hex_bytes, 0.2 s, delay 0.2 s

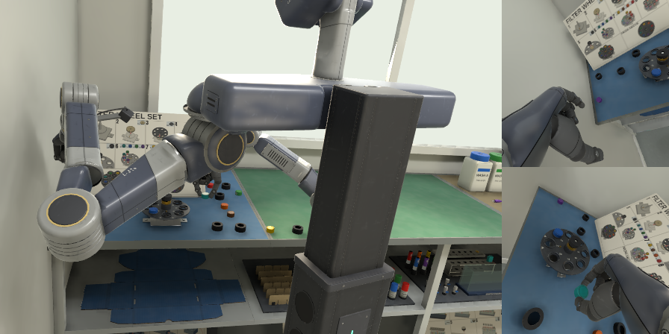R -82 522 1253, 0 100 0, -98 0 22, 10, tips 15 29 124, 16 63 125, 7 44 70, -10 41 62, -21 40 56. L -367 396 981, 0 100 0, 47 0 -88, 54, tips 15 1 124, 15 -94 125, 6 -43 75, -10 -40 66, -21 -39 59. Base. Camera 613, 4 32 95, 99 -11 0

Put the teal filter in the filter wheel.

94DA5779C800800800FFF8008008008008008008018017ED8018067EC7FF8017F48008008008008008006E1800800800800800800800800800800800800800800800800800800
